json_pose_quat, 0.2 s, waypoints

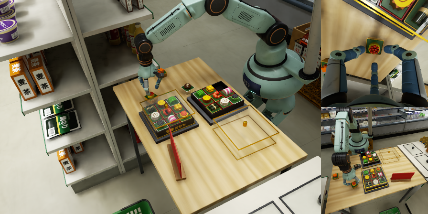R 592 -103 79, 0 0 -100, 100 -7 0, 51, tips 0 -34 146, 30 17 146, -29 17 146. Base. Camera 914 929 927, -25 -70 -67, -91 41 -10
{"arm": {"position": [0.592, -0.103, 0.079], "rotation": [0.002, 0.732, 0.681, 0.001], "gripper": 0.051, "thumb": [0.000, -0.034, 0.146], "index": [0.030, 0.017, 0.146], "middle": [-0.029, 0.017, 0.146]}, "base": [0.000, 0.000, 0.000]}

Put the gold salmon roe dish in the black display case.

{"arm": {"position": [0.592, -0.103, 0.078], "rotation": [0.004, 0.732, 0.681, 0.002], "middle": [-0.029, 0.017, 0.147]}}
